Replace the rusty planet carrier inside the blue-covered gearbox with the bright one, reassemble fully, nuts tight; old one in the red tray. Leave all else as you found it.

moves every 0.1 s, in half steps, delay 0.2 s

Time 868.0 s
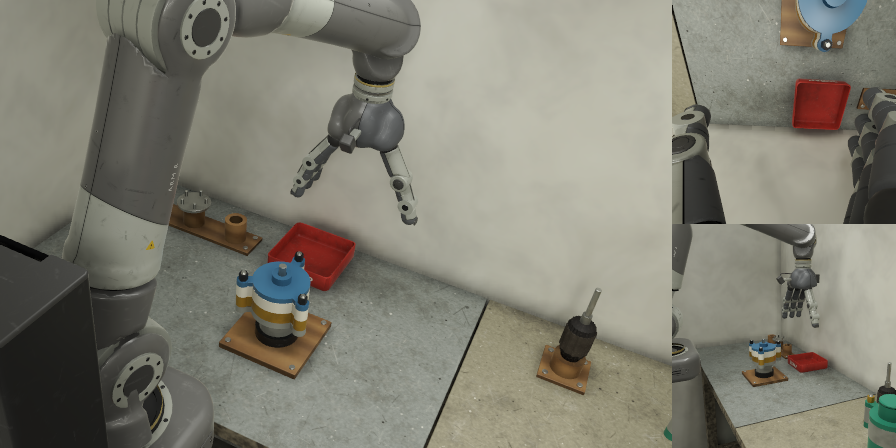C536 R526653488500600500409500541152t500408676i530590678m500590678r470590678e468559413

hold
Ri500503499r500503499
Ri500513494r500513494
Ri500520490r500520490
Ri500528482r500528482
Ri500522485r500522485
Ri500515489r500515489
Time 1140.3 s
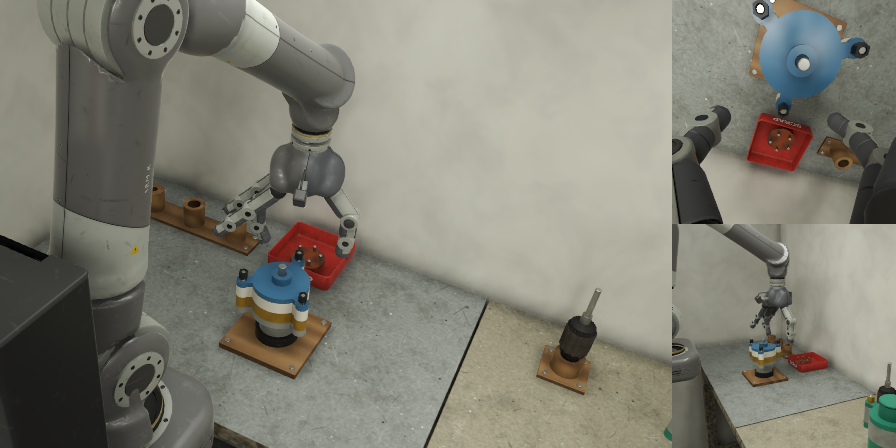C536 R506670478500600500401500515103t500431676i530625657m500557678r470625657e459556403

Rt500509500m500488500
Rt500510500m500488500
Rt500510500m500488500
Rt500510500m500488500
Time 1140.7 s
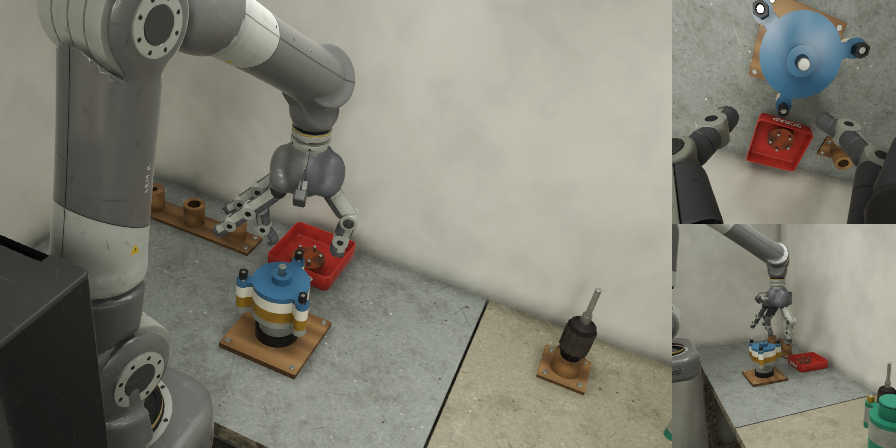C536 R506670478500600500401500515080t500440676i530625657m500543678r470625657e459556403

Rt500511500m500488500
Rt500512500m500488500
Rt500512500m500494500
Rt500512500m500495500
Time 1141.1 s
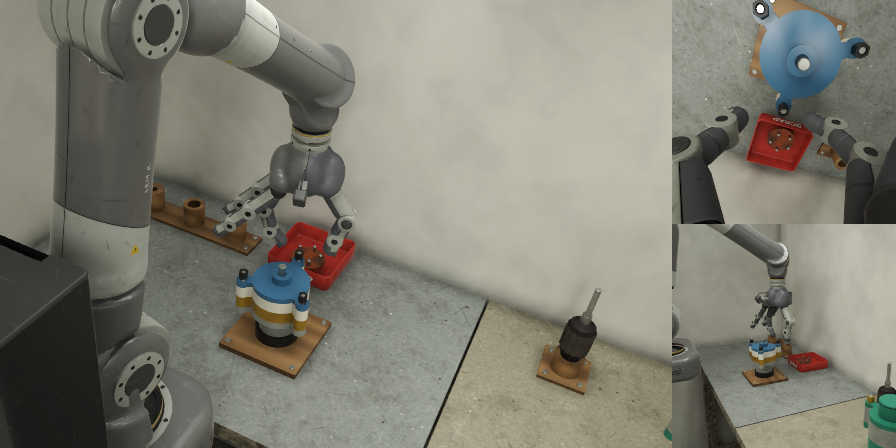C536 R506670478500600500401500515055t500451676i530625657m500529678r470625657e459556403

Rt500512500m500496500
Rt500512500m500497500
Rt500512500
Rt500503499m500494498
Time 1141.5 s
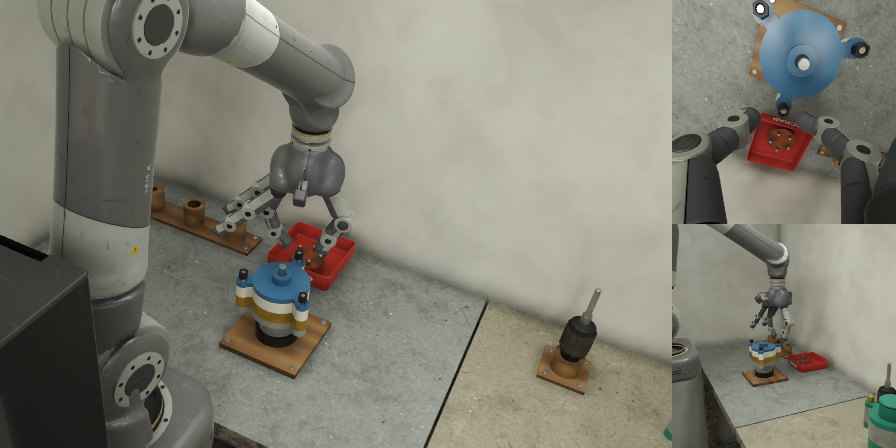C536 R506670478500600500401500515035t500464676i530625657m500523678r470625657e459556403

Rt500514495i500497502m500477491r500497502
Rt500503500i500500499m500499500r500500499
Rt500513497i500498501m500487495r500498501
Rt500500502i500503498m500513505r500502498
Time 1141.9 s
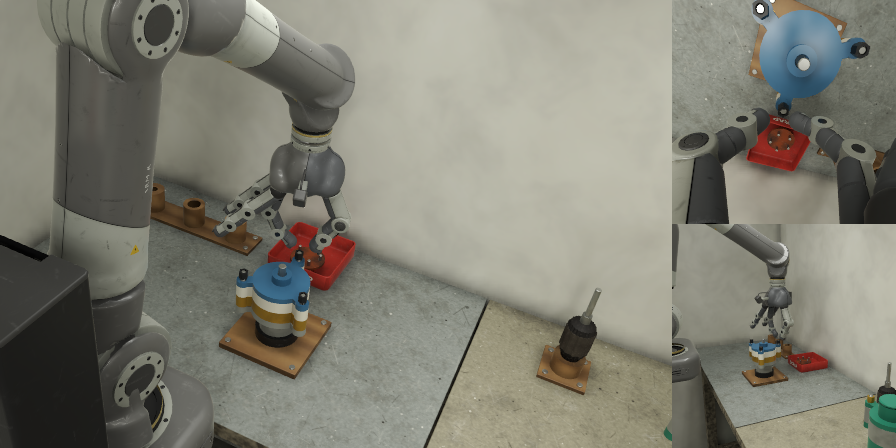C536 R506670478500600500401500515008t500477674i530622659m500509673r470622659e459556403

Rr500502499
Rt500496502
hold
hold
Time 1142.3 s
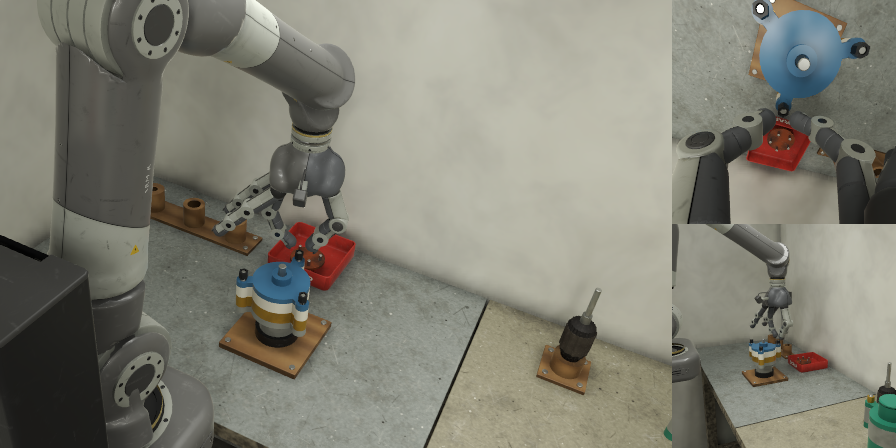C536 R506670478500600500401500515017t500478675i530625657m500518678r470625656e459556403

hold
hold
hold
R500498500
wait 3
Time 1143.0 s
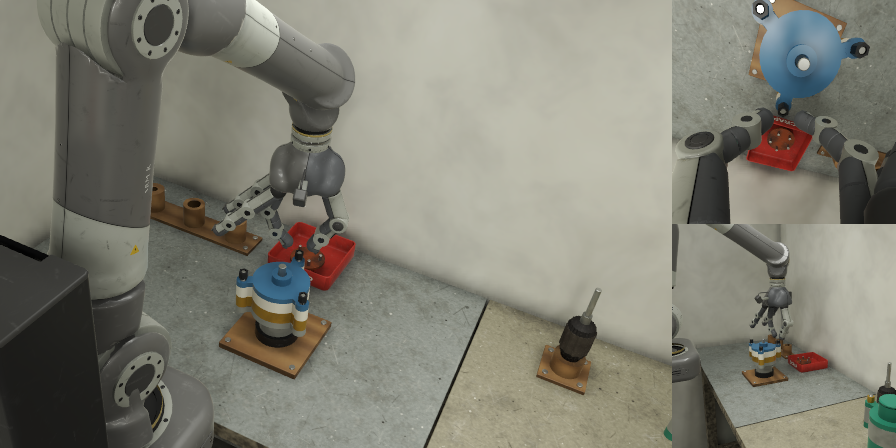C536 R506670478500600500401500515021t500477676i530625657m500521678r470625657e459556403

R502498500
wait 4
R500498500
hold
hold
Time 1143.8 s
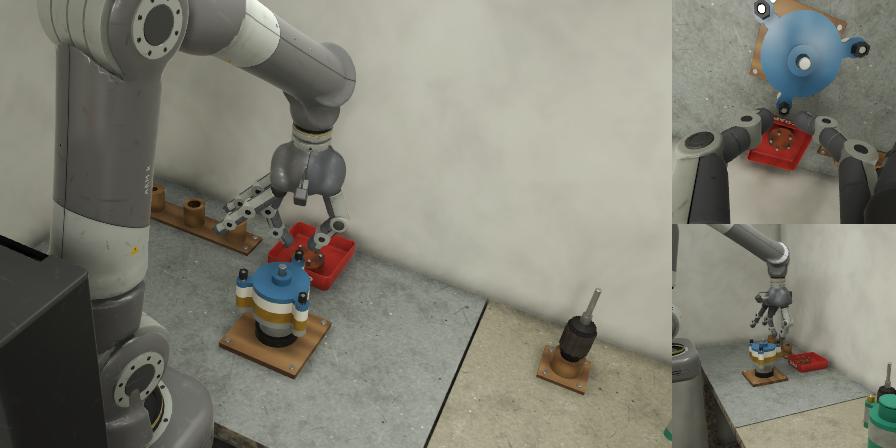C536 R506670478500600500401500515021t500477676i530625657m500521678r470625657e459556403

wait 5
R500510500
R500522500
R500526500
R498522500
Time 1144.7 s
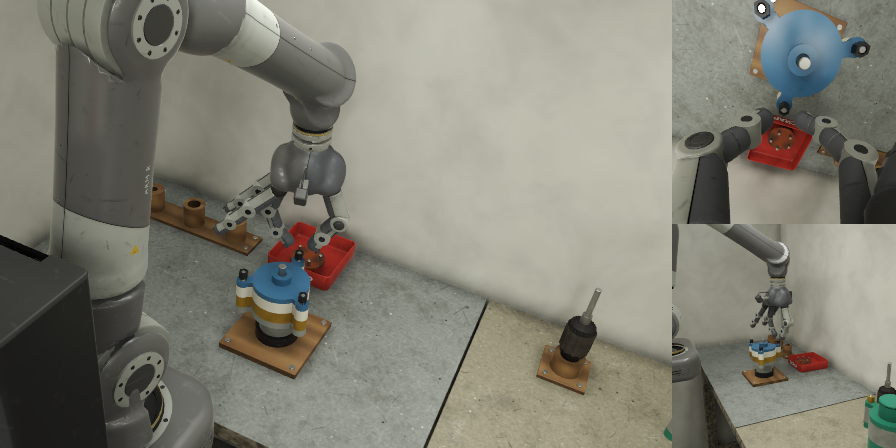C536 R506670478500600500401500515021t500477676i530625657m500521678r470625657e459556403

R500512500
R500504500
hold
hold
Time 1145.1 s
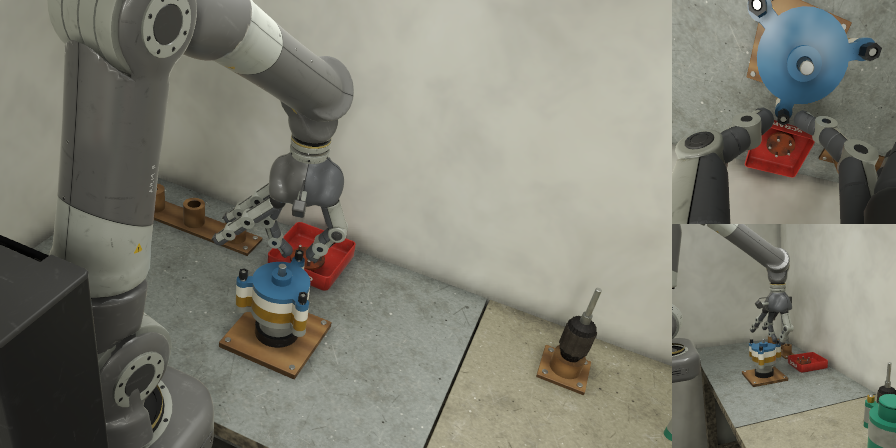C536 R506675478500600500401500515021t500477676i530625657m500521678r470625657e460557405

Rt500507500i500501499m500493500r500501499
hold
Rt500506500m500494500
hold
Rt500503500m500498499
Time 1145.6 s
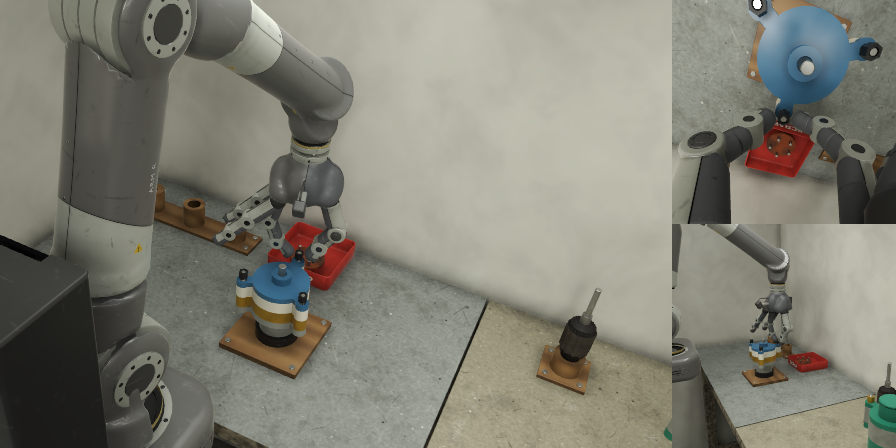C536 R506675478500600500401500515013t500480676i530626656m500517678r470625657e460557405

Rt500504500m500497499
Rt500505499m500495498
Rt500506499
Rt500506498m500494497
Rm500493497
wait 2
R498500500500520500500
R498500500500544500500
R500500500500566500500
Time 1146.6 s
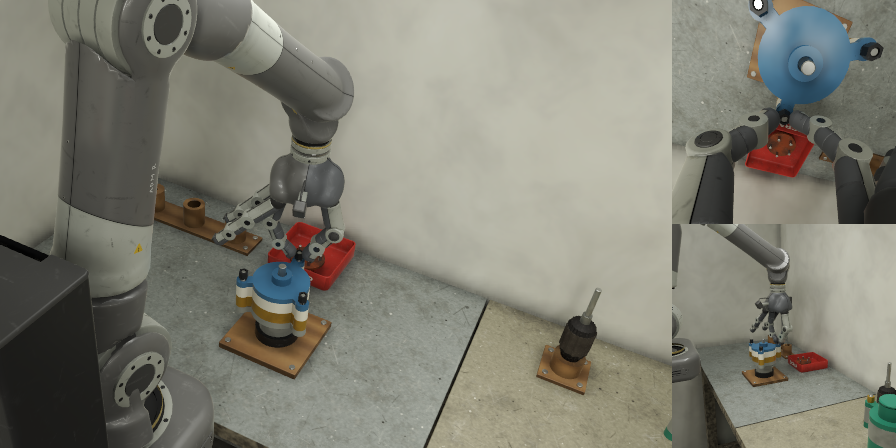C536 R506675478500600500401500517008t500483676i530626656m500515678r470625657e460557405

R500500500500584500500
R500500500500594500500
R500500502500596500500
R500500502500596500500
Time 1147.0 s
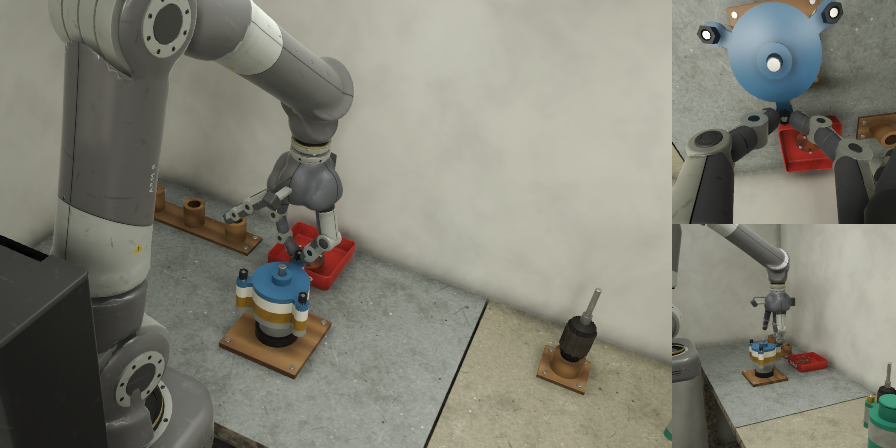C536 R506675478500600500424500566008t500483676i530626656m500515678r470625657e460557405

R500500500500594500500
R500500500500594500500
R500500502500596500500
R500500502502596500500
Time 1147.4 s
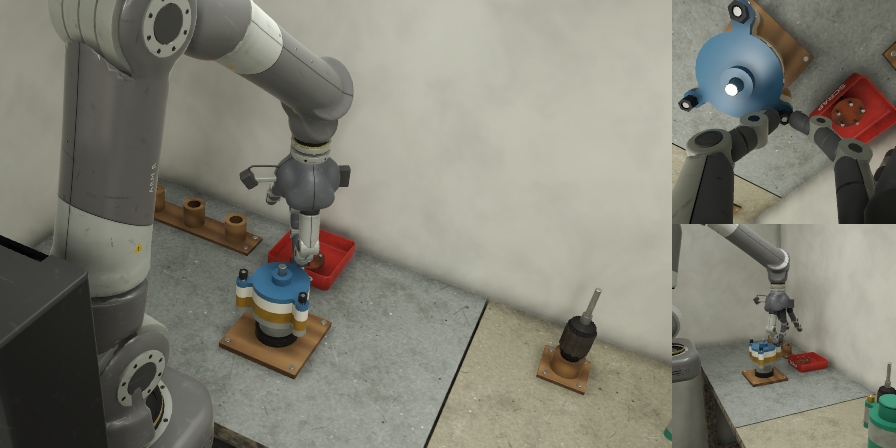C536 R506675477500600500488500599008t500483676i530626656m500515678r470625657e460557405

R500500500502596500500
R500500500500596500500
R500500502500596500500
R500500500500594500500
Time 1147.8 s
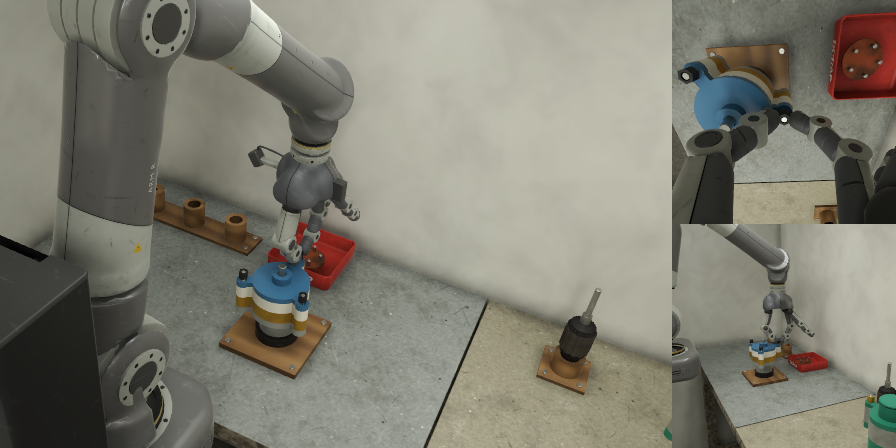C536 R506675477500600500558500581008t500483676i530626656m500515678r470625657e460557405

R500500500500594500500
R502500500500596500500
R502500500500596500500
R500500500500594500500
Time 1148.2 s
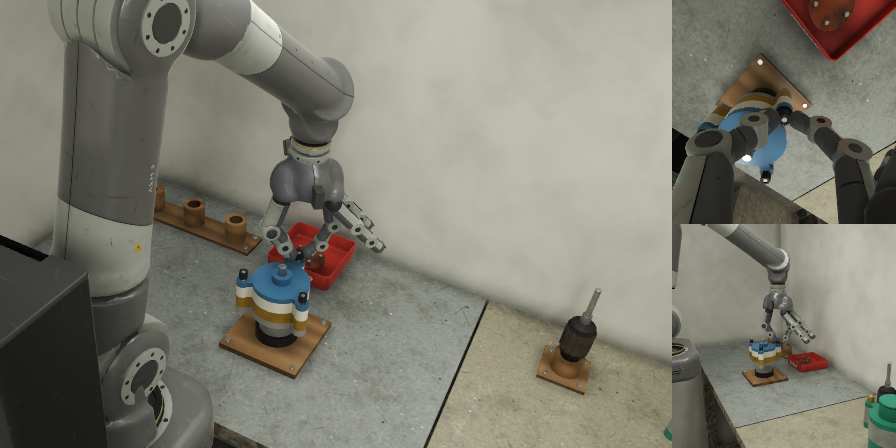C536 R506675478500600500598500521008t500483676i530626656m500515678r470625657e460557405

R500500500500596500500
R500500500500596500500
R500500500500596500500
R500500500498596500500
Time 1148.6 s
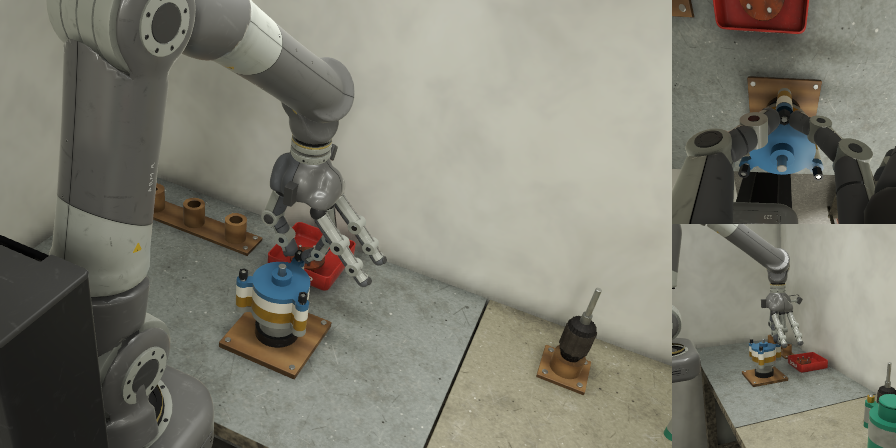C536 R506675478500600500587501450008t500483676i530626656m500515678r470625657e460557405

R500500500498596500500
R500500500500594500500
R500498498500596500500
R500500498500594500500
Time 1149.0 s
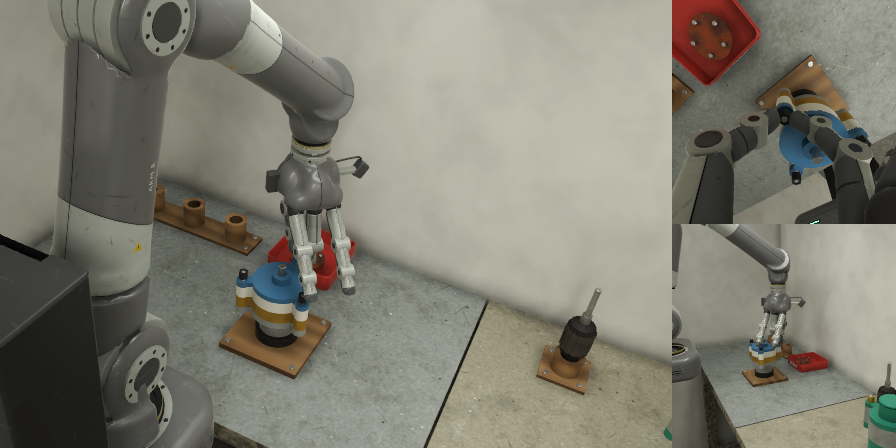C536 R506675478500600500531500405008t500483676i530626656m500516678r470625657e460557406

R500500500500580500500
R500500500500562500500
R500500500498536500500
hold
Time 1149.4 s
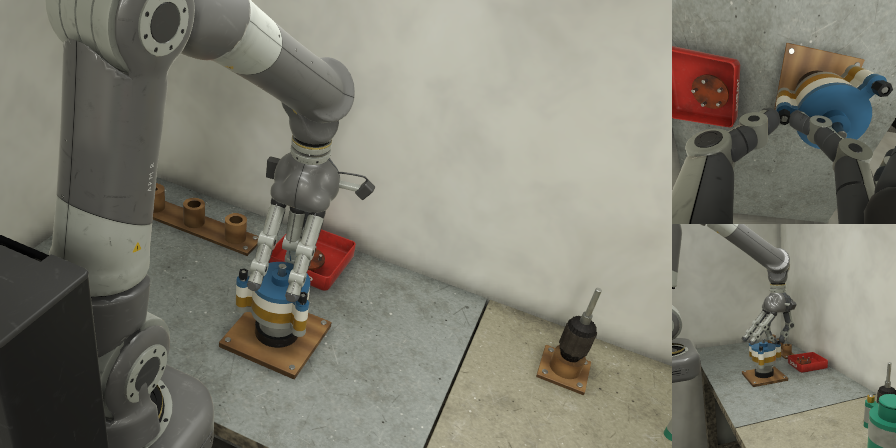C536 R506675478500600500467500406009t500483676i530626656m500515678r470625657e460557405

hold
hold
Rt500500499m500499500r500501499
Rt500501500m500499500r500501500
Rt500499500m500501500r500501500
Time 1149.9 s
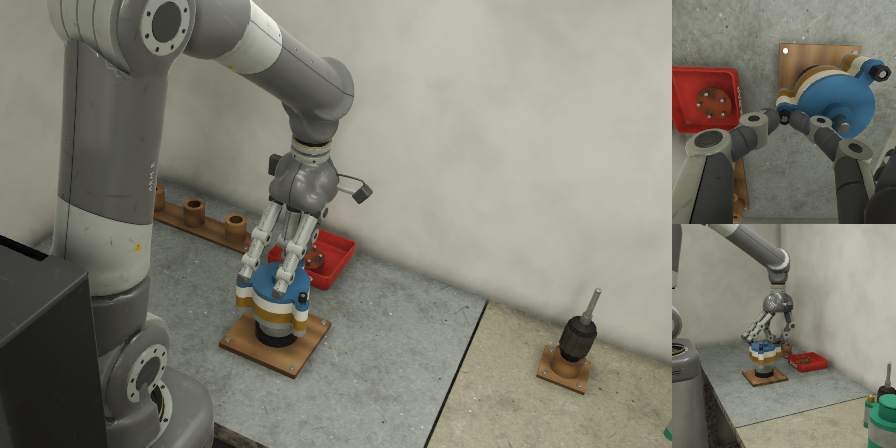C536 R506675478500600500457499410009t500483676i530626656m500515678r470625657e460557406

Rt500498500m500503500
Rt500496500m500504500
Rt500492500m500507500r500501499
Ri500499501m500504500
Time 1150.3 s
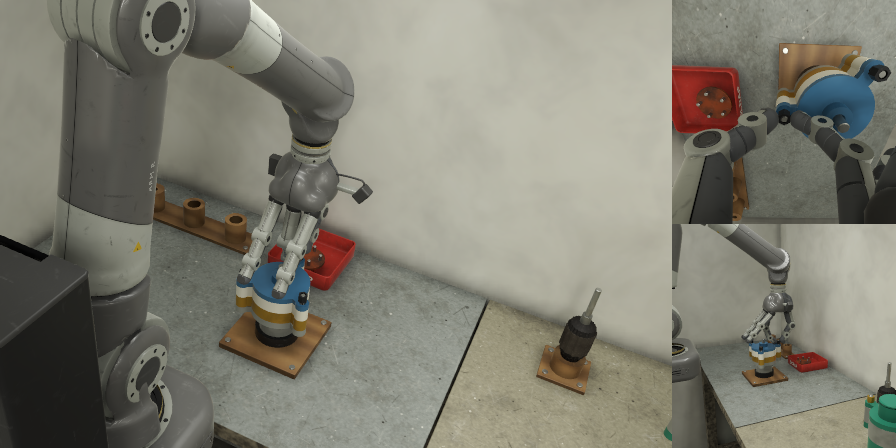C536 R506675478500600500457499410013t500481677i530626656m500518678r470622659e460557406

Rt500496500
Rt500499499r500505496
hold
R500500500502478500500r500503497
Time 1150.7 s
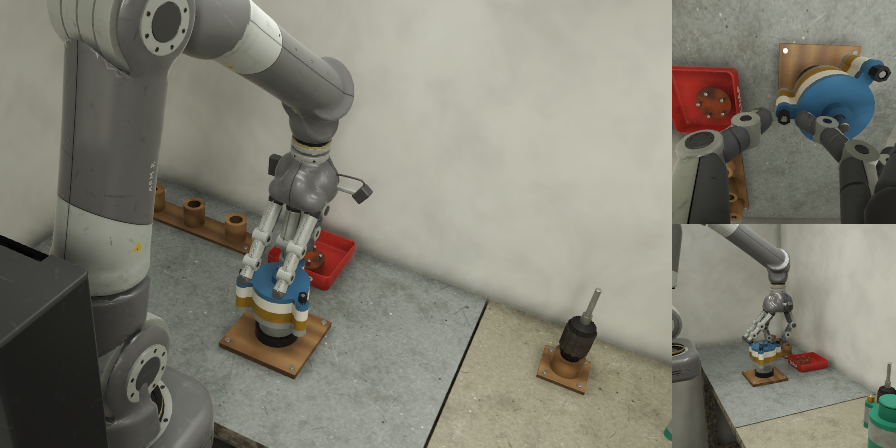C536 R506675478500600500457499410024t500475677i530625656m500522678r470621660e460557406

R500500500502438500500
R500500498500412500500
R500500500500406500500
R500500500500406500500
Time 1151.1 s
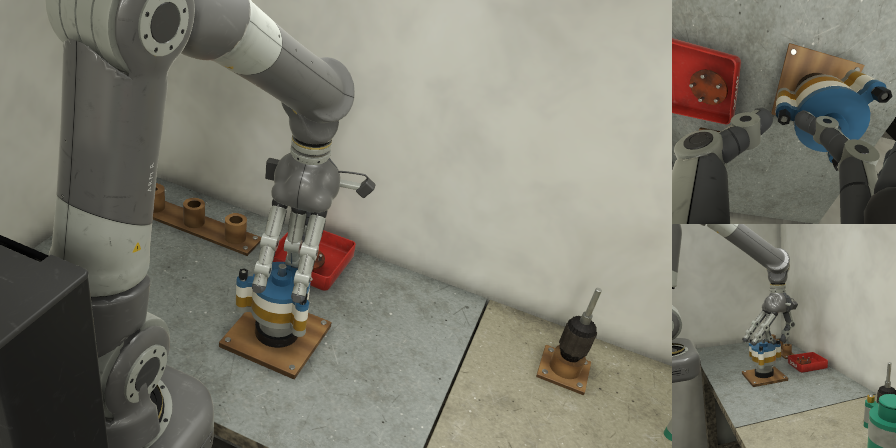C536 R506675478500600500487500401023t500475676i530625657m500522678r470625657e460557406

R500500500500406500500
R500500500500404500500
R500500500500404500500
R500498500500404500500
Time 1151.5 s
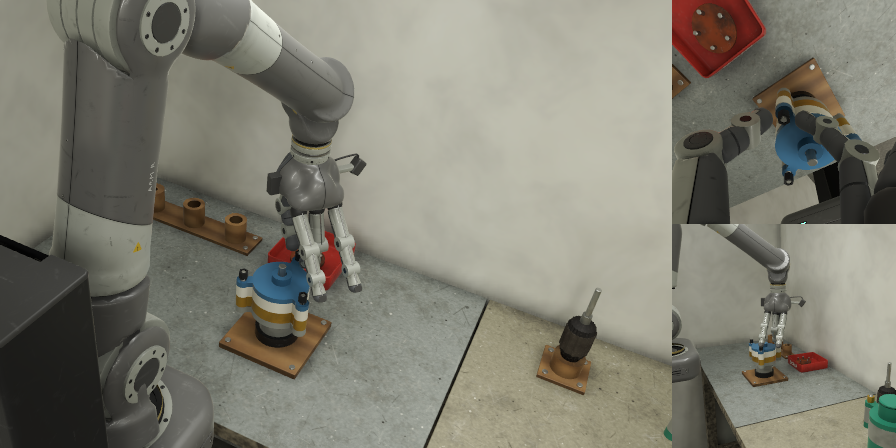C536 R506675478500600500556500417023t500475676i530625657m500522678r470625657e460557406

R500498500500402500500
R500500500500402500500
R500500500500404500500
R500500500500404500500
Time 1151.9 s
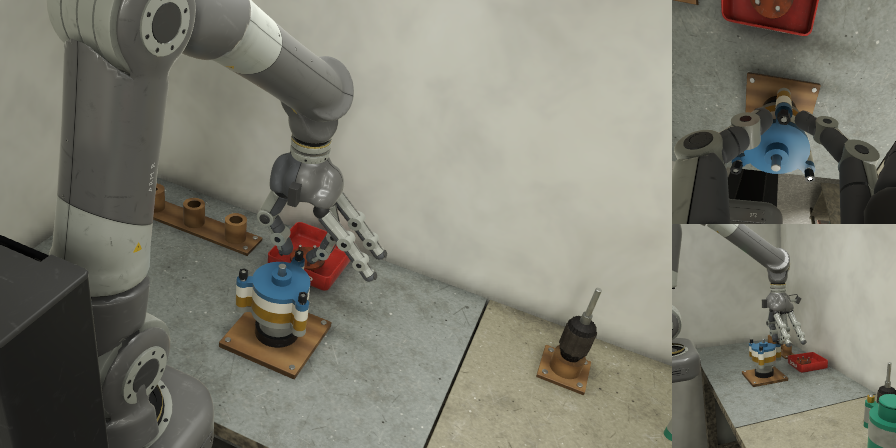C536 R506675478500600500598500478023t500475676i530625657m500522678r470625657e460557406

R500500500500404502500
R500500500500404502500
R500500500502404500500
R500500500502404500500
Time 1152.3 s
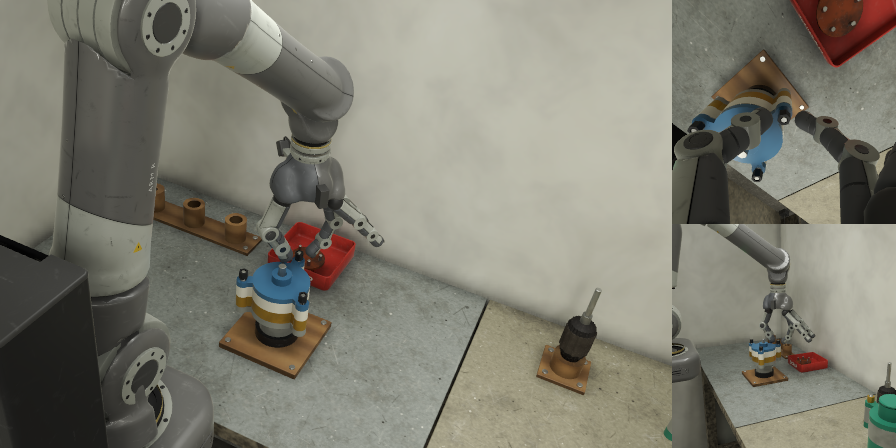C536 R506675478500600500587500550023t500475676i530625657m500522678r470625657e460557406

R500500498500404500500
R502500500500404500500
R500500500500404500500
R500500500500404500500
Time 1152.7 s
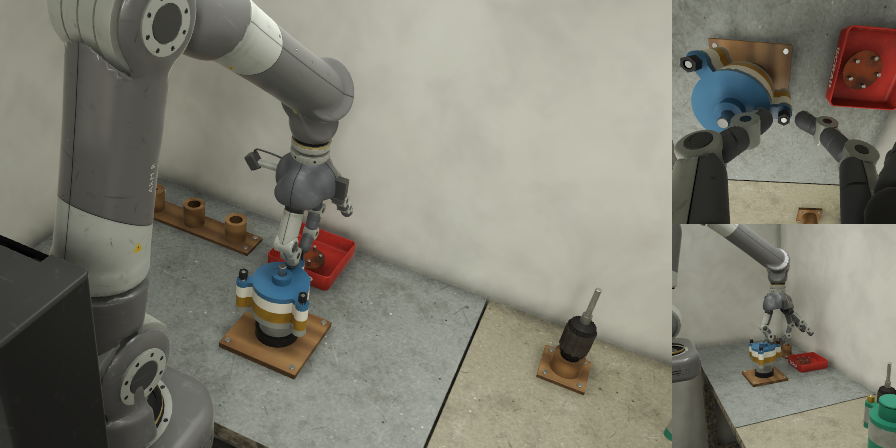C536 R506675478500600500521500598023t500475676i530625657m500522678r470625657e460557405

R500500500500404500500
R500500500500402500500
R500500500500402500500
R500500500500404500500
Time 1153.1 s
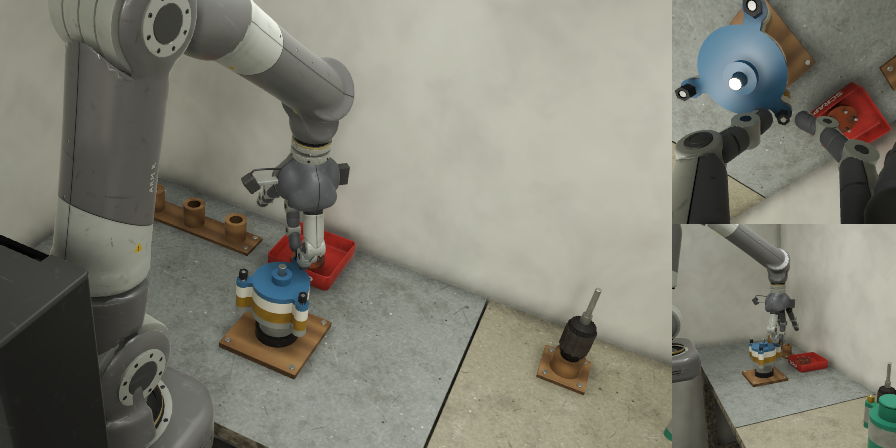C536 R506675478500600500458500591023t500475676i530625657m500522678r470625657e460557405

R500500500500404500500
R500500500500404500500
R500500500500406500500
R500500500500414500500
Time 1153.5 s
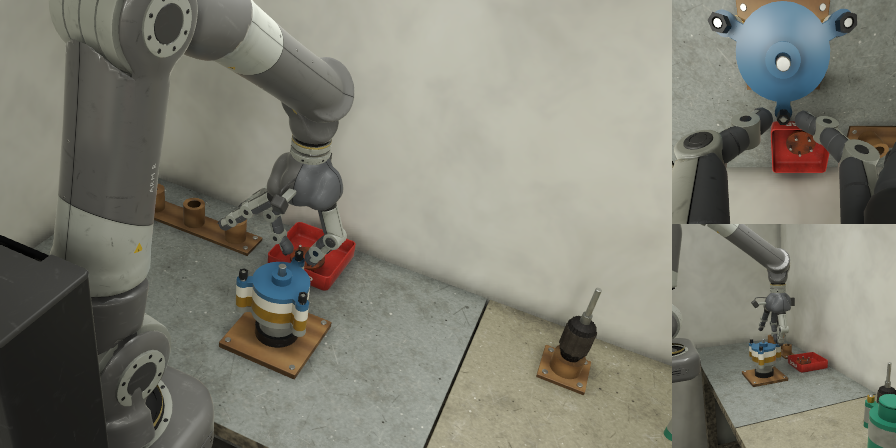C536 R506675478500600500404500529023t500475676i530625657m500522678r470625657e460557405

R500498500500446500500
hold
R500500500
hold
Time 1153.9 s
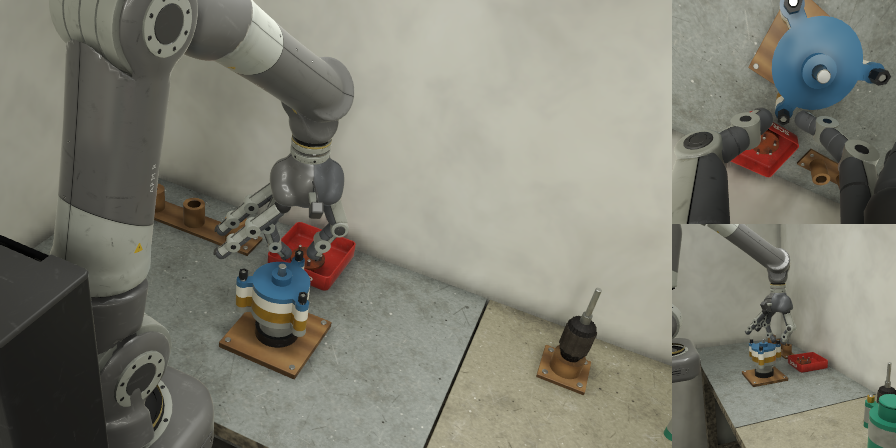C536 R506675478500600500401500487023t500475676i530625657m500522678r470625657e460557405

Rt500510500i500501499m500490500r500501499
hold
hold
Rr500501499
Rt500506499m500494498
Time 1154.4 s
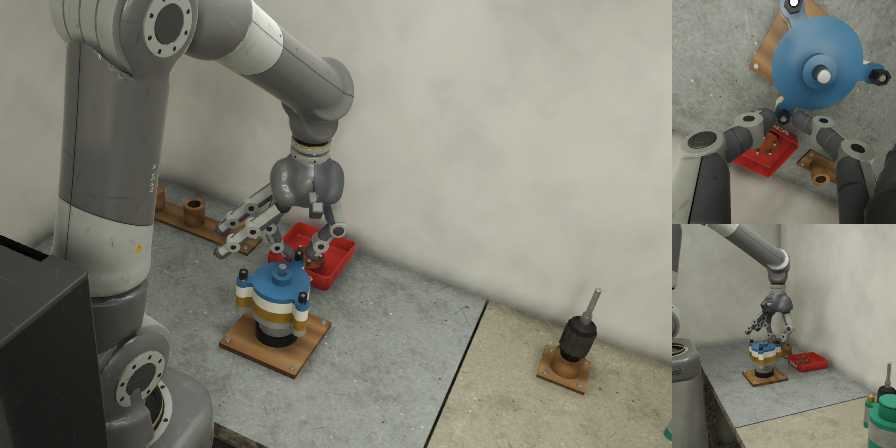C536 R506675478500600500401500488010t500482676i530626656m500515679r470626656e460557405

Rt500509499m500492497
Rt500511498m500490496
Rt500512497m500487495
Rt500513495m500485494
Rt500514493m500483492
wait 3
R498500500500518500500
R498500500500540500500
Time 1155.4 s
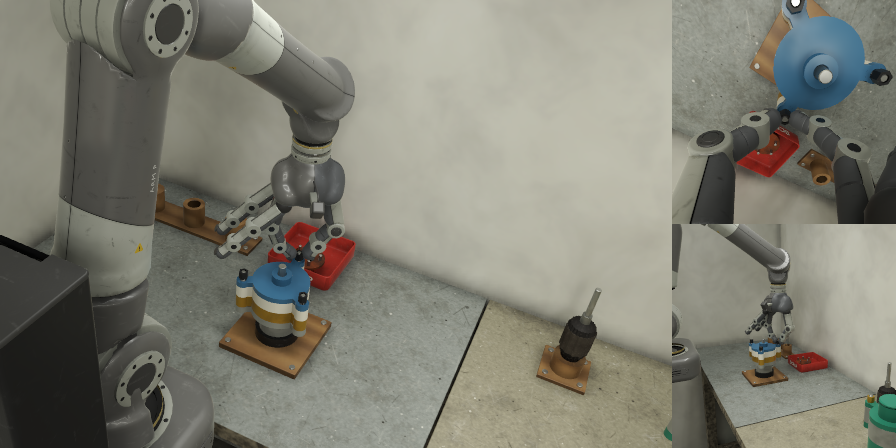C536 R506675478500600500401500488007t500485676i530626656m500515679r470626655e460557405

R498500500500564500500
R498500500500584500500
R498500500500594500500
R498500500500596500500
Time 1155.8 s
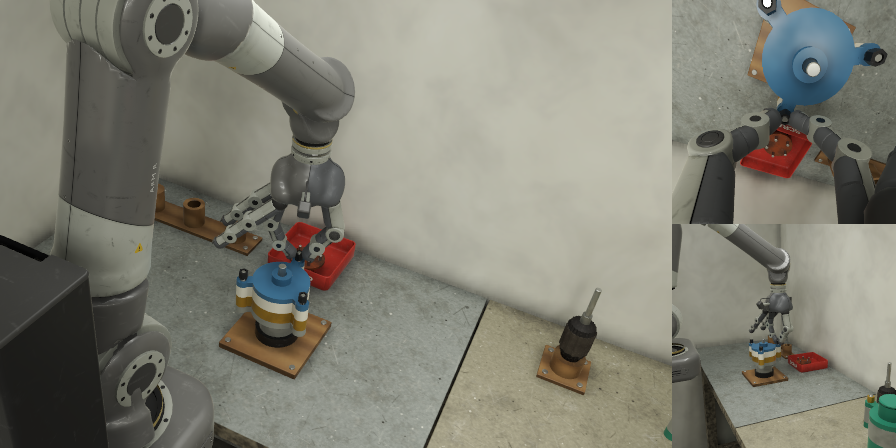C536 R506675478500600500401500516007t500485676i530626656m500515679r470626655e460557405

R498500502500598500500
R498500502500598500500t500500499m500495499
R498500502500598500500t500501499m500493499
R498500502500598500500m500490498
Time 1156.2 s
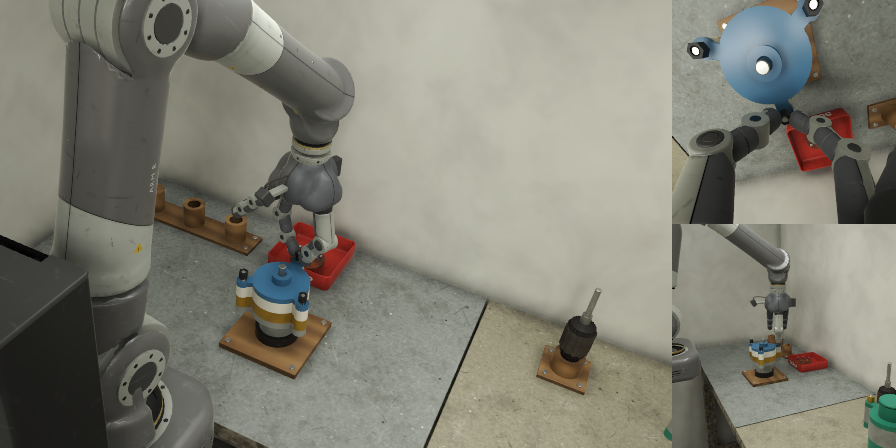C536 R506675477500600500437500578007t500485676i530626656m500515679r470626655e460557405

R500500500500598500500t500505498m500488497
R500500500500598500500t500508497m500487495
R500500500500596500500t500511496m500486494
R500500498500596500500
